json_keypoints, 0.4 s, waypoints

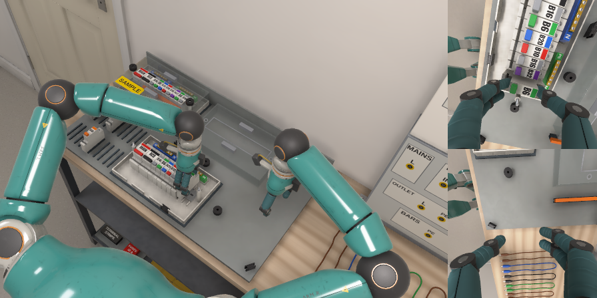R 431 -253 188, 1 0 -100, 96 -28 1, 55, tips 0 -37 146, 12 36 147, -12 36 147. L 460 -8 101, 0 1 -100, 100 -5 0, 43, tips 0 29 145, 12 -25 147, -12 -38 147. Base. Camera -137 -274 1126, 57 17 -80, 35 -93 6
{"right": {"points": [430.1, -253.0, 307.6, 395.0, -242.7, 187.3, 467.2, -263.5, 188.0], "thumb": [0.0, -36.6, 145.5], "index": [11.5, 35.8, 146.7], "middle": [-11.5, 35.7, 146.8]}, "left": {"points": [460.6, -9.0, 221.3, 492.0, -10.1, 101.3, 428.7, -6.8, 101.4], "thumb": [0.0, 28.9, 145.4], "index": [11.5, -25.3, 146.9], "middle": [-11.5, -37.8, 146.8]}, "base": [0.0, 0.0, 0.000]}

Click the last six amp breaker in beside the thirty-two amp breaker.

{"right": {"points": [430.1, -252.5, 307.4, 394.6, -241.8, 187.1, 467.3, -262.9, 187.6], "thumb": [0.0, -36.0, 145.1], "index": [11.5, 36.1, 146.7], "middle": [-11.5, 36.0, 146.8]}, "left": {"points": [461.5, -6.9, 221.4, 485.5, -7.4, 101.4, 437.4, -5.4, 101.4], "thumb": [0.0, 15.7, 141.5], "index": [11.5, -5.3, 139.8], "middle": [-11.5, -37.7, 146.9]}, "base": [-0.8, 0.0, 0.000]}
